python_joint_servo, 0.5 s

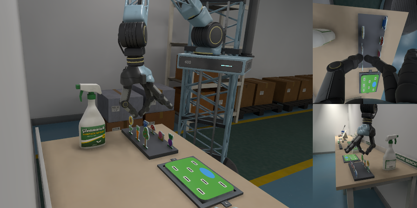R joints 31 46 32 109 -31 41 -127, 661 -56 129, -9 5 -99, -83 55 11, 1, tips 0 -17 174, 30 119 162, 0 7 174, -30 119 162. Torso joints 487. Camera 1365 375 396, -86 -44 -27, -47 88 5
arm.servo_j([0.541, 0.796, 0.559, 1.895, -0.542, 0.716, -2.221])
arm.gripper.move(0.001)
arm.move_thumb(0.000, -0.017, 0.174)
arm.move_index(0.030, 0.119, 0.162)
arm.move_middle(0.000, 0.007, 0.174)
arm.move_ring(-0.030, 0.119, 0.162)
torso.move(0.487)

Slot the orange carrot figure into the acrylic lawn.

arm.servo_j([0.535, 0.805, 0.551, 1.896, -0.550, 0.703, -2.216])
arm.gripper.move(0.014)
arm.move_thumb(0.000, -0.020, 0.176)
arm.move_index(0.030, 0.123, 0.158)
arm.move_middle(0.000, 0.018, 0.178)
arm.move_ring(-0.030, 0.123, 0.158)
